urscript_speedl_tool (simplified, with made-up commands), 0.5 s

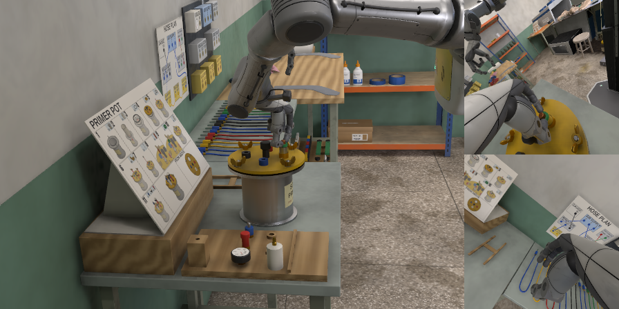R 122 384 1842, 0 100 0, -99 0 16, 44, tips 14 20 134, 26 81 135, 7 81 136, -11 44 71. L 99 487 1427, 2 100 2, -49 3 -87, 5, tips 17 -36 123, 19 -67 123, 7 -47 75, -11 -44 67. Base. Camera 687, -2 34 94, 100 6 0

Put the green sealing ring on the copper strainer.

right: speedl(in_tool([0.000, 0.000, 0.000, 0.00, 0.00, 0.00]), a=5)
right: rq_move(145)
right: set_thumb([0.000, 0.000, 0.000])
right: set_index([0.000, 0.000, 0.000])
right: set_middle([0.000, 0.000, 0.000])
right: set_ring([0.000, 0.000, 0.000])
left: speedl(in_tool([0.000, 0.000, 0.000, 0.00, 0.00, 0.00]), a=5)
left: rq_move(239)
left: set_thumb([0.002, 0.006, 0.003])
left: set_index([0.000, -0.008, 0.002])
left: set_middle([0.000, 0.000, 0.000])
left: set_ring([0.000, 0.000, 0.000])
set_base([0.000, 0.000, 0.000])
